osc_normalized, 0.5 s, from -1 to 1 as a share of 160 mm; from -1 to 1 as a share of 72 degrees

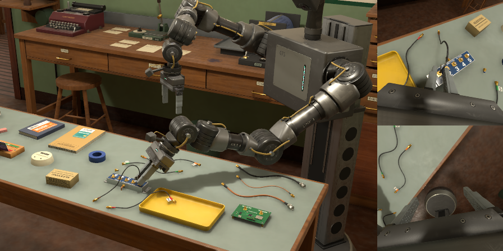R 577 -123 152, 0 0 -100, 0 -100 0, 110. L 817 162 39, 68 -8 -73, -11 -99 1, 15. Camera 1330 1506 849, -41 -82 -40, -90 45 2

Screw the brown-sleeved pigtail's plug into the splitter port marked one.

[0.001, 0.001, 0.000, 0.000, 0.000, 0.000, -1.00, -0.004, -0.001, -0.005, -0.007, 0.003, 0.517, 0.99]
